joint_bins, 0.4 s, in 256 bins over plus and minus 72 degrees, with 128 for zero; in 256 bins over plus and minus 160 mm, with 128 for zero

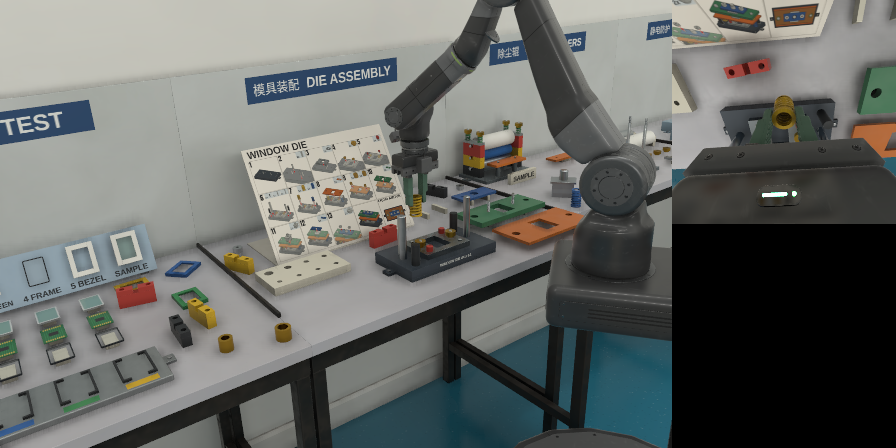R joints 12 38 92 0 50 23, 504 -163 122, 0 0 -100, -58 -81 0, 31. Torso joints 463. Base. Camera 127 1199 600, 38 -86 -35, -92 -38 -7

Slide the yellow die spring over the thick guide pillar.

113 116 131 128 137 143 1 128 128 128 128
